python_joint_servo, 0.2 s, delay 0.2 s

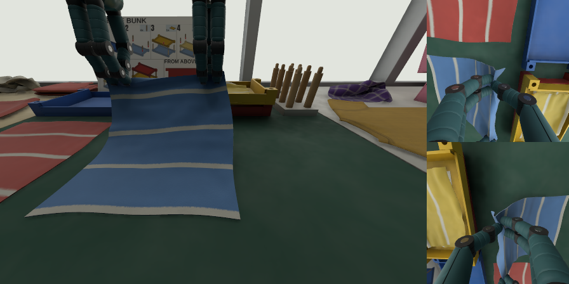R joints 114 40 -71 102 -88 93 87, 463 6 115, 7 0 -100, -100 2 -7, 0, tips 0 0 143, 12 12 146, -12 17 145. L joints 114 70 -78 116 -83 85 72, 466 162 113, 6 0 -100, 100 0 6, 0, tips 0 -3 144, 12 -16 146, -12 -17 146. Torso joints 397. Base. Head 0 32. Camera 187 0 144, 85 0 -53, 0 -100 0
right.servo_j([1.995, 0.701, -1.233, 1.772, -1.544, 1.621, 1.524])
right.gripper.move(0.000)
right.move_thumb(0.000, 0.000, 0.143)
right.move_index(0.012, 0.012, 0.146)
right.move_middle(-0.012, 0.017, 0.145)
left.servo_j([1.983, 1.214, -1.355, 2.025, -1.452, 1.485, 1.255])
left.gripper.move(0.000)
left.move_thumb(0.000, -0.003, 0.144)
left.move_index(0.012, -0.016, 0.146)
left.move_middle(-0.012, -0.017, 0.146)
torso.move(0.397)
base.move(0.000, 0.000, 0.000)
head.move(0.001, 0.558)

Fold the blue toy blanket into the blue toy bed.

right.servo_j([2.044, 0.706, -1.208, 1.744, -1.517, 1.659, 1.482])
right.move_thumb(0.000, 0.002, 0.142)
right.move_index(0.012, 0.008, 0.144)
right.move_middle(-0.012, 0.014, 0.145)
left.servo_j([2.025, 1.234, -1.320, 2.019, -1.416, 1.527, 1.245])
left.move_thumb(0.000, -0.007, 0.142)
left.move_index(0.012, -0.011, 0.144)
left.move_middle(-0.012, -0.014, 0.145)
